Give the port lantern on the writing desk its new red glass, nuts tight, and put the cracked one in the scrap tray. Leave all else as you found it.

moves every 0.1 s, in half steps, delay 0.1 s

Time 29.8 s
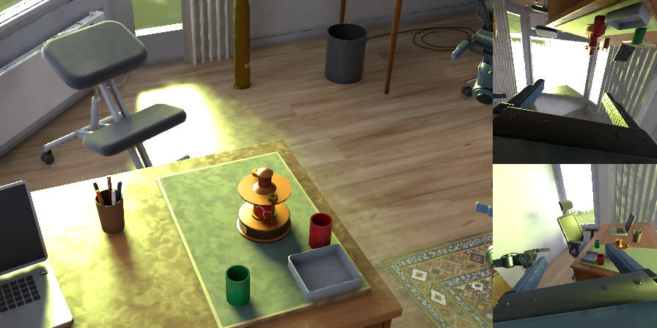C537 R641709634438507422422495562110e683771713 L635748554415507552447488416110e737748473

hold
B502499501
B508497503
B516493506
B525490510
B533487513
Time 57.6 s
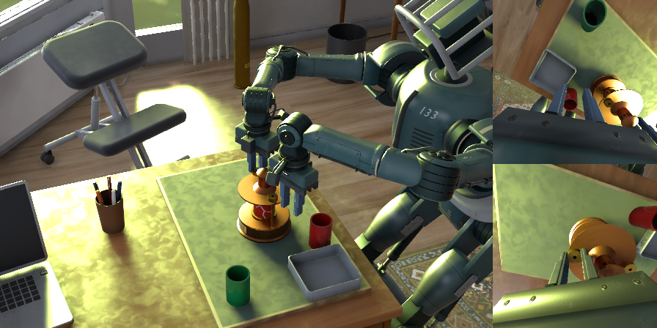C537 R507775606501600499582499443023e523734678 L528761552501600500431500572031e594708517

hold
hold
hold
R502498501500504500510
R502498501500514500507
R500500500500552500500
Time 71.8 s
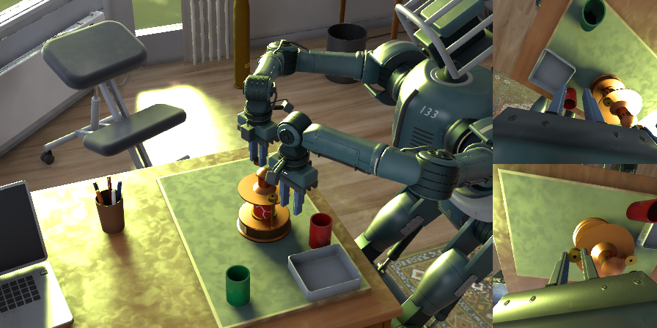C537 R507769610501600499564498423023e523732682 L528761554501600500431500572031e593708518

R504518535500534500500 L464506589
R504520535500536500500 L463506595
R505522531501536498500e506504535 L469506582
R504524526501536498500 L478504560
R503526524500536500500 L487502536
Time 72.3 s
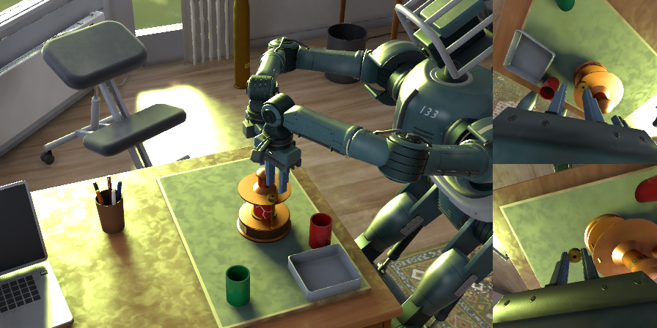C537 R509775620501600498534498406023e524734692 L519763576501600500431501572031e580708533

R502530521500536500500 L492502519
R502532520500536500500 L495500509
R503536518500534500500
R504536516500536500500
R502536515500536500500 L500500500
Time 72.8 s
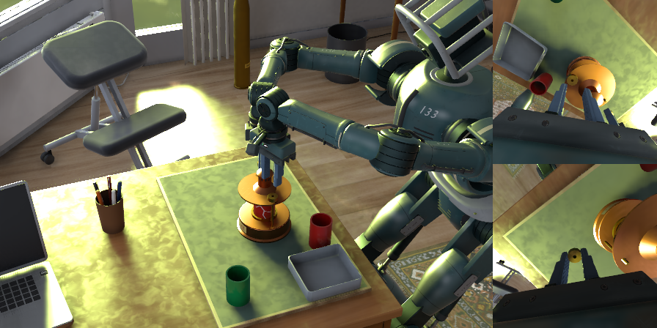C537 R510783625500600498501498400023e526738699 L517763581501600500431500572031e578709537

R502536515500534500500
R502536515500536500500
R502536515500536500500
R502534515501536498500
R504536516501534498500
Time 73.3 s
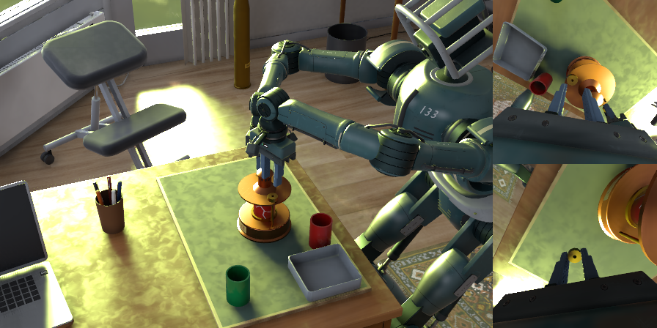C537 R510794630500600499466499406023e527743703 L517763581500600500431500572031e578709537

R502540513500530500500
R501542511500524500500
R501536504500512500500
R501528502
R502518501
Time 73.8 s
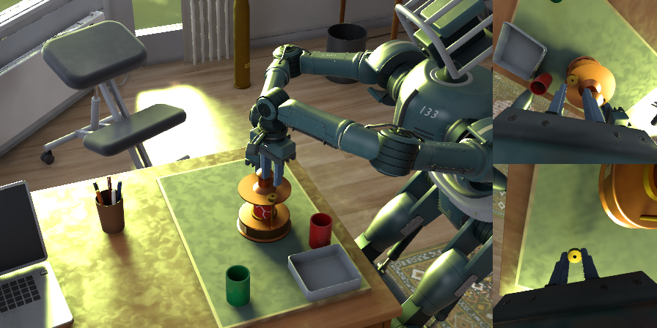C537 R511804633501600499444499417023e529747706 L517763581501600500431500572031e578709537

R500510500
hold
hold
R500500500
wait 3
R500500500500500500513 L502514499
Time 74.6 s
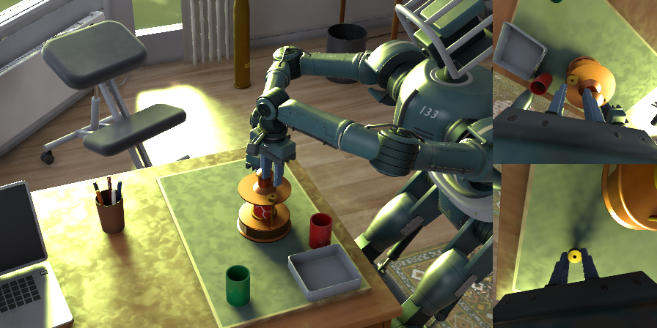C537 R511806633500600499445499417023e529748706 L517763581501600500431500572031e578709537

L503528497
L504544493
L504554493498500499500
L501548496
R500498500 L500534500500500500488
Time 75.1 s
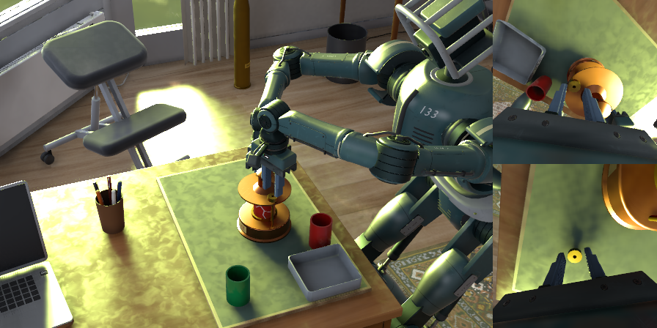C537 R511806633500600499445499417036e529748706 L518772580501600500431501572031e577712535

R500482500500502500500 L500516500500498500500
R498464499499504502500
R496460499497516503500 L500502500
R496464501495528503500 L500502500500492500500
R494466500495534503500 L500502500500454500493
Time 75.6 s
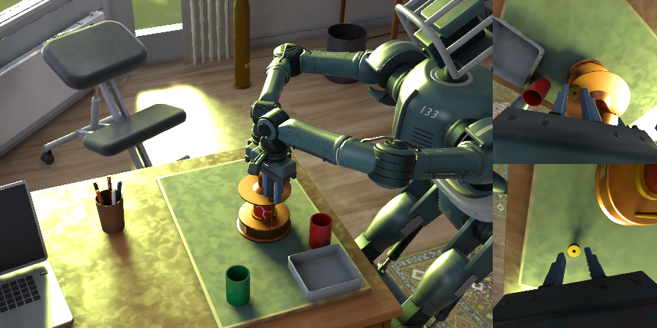C537 R510800633499600498440498420036e529746707 L518776580501600499430501572023e577714535

R492470500494536505500 L500502500500412500504
R494474500493536504500 L500502500500394500500e501480509
R494474500493534504500 L500502500500392500500
R492472500493534504500 L500502500500390500500
R492472500493536502500 L500502500500390500500
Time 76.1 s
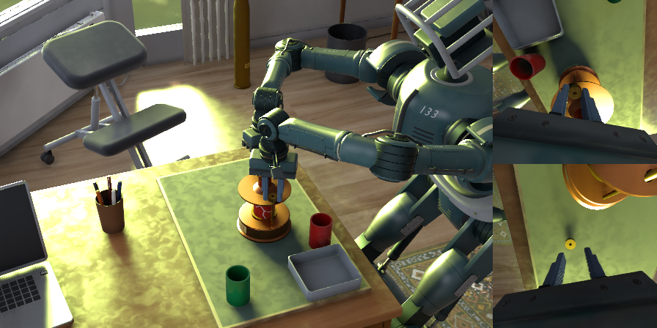C537 R509792633494600493417491445036e530743709 L518776580501600500400501504023e577711536

R494472500491536501500 L500502500500390500500
R494474500491534501500 L500502500500392500500e504476514
R494472500491534501500 L499502502500390500500
R494472500491536501500 L499502502500390500500
R494474500491534501500 L499502502500392500500
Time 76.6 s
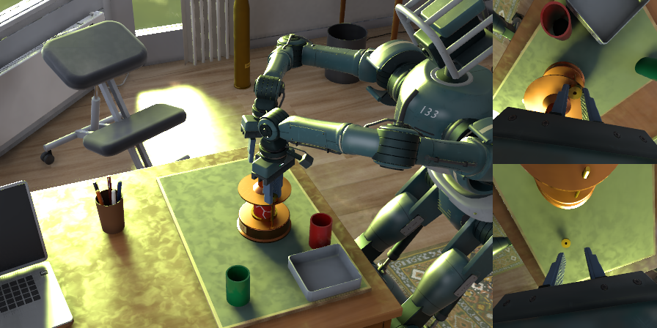C537 R507785633489599488405486473036e531741712 L518776580501600499438500422023e578706539

R492474500489534501500 L499502502500392500500
R492472500489534501500 L499502502500392500500
R494472500490534499500 L499502502500392500500e504476520
R494472500488534498500 L499502502500390500500
R494472500488534498500 L499502502500390500500
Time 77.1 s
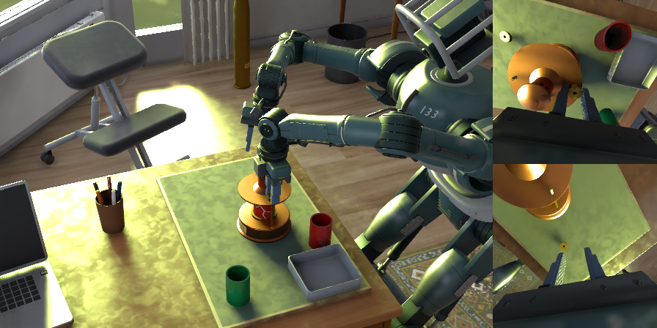C537 R505776633483597483402485511036e532739713 L518776580501600499545499411023e579700543

R494474500488534498500 L499502502500392500500e501492509
R494472500488534498500 L499502502500392500500e500500500
R492472500488534498500 L499502502500392500500e499500502
R492472500488532498500 L499502502500390500500e500502500
R494472500486532498500 L499502502500390500500
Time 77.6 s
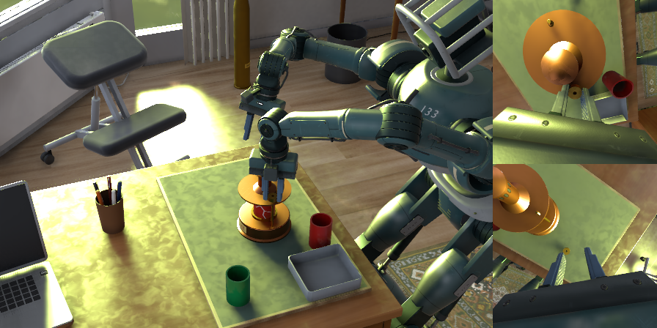C537 R503768633478595478411490544036e533737715 L518776580501600499600499493023e580698545

R494474500486534498500 L499502502500398500500
R493476502488530498500e503488503 L499502502500438500500
R494478500489526497500e504488507 L499502502500478500500
R496484501490518497500
R498492499494510498500
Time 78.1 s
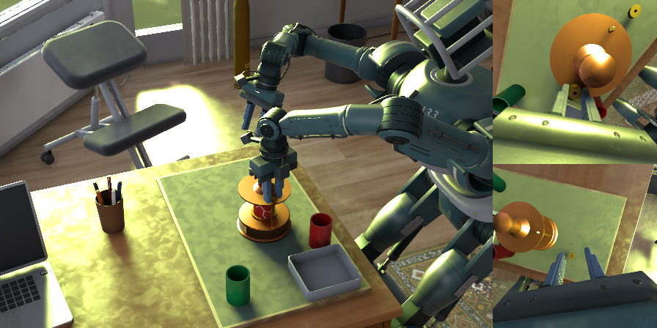C537 R502761633473592473427499569036e534735716 L518776580501600499580500560023e580696548

R498496499498506499500
hold
hold
R500500500500500500500
hold
hold
L500500500500500500500
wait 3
L499500502500506500510
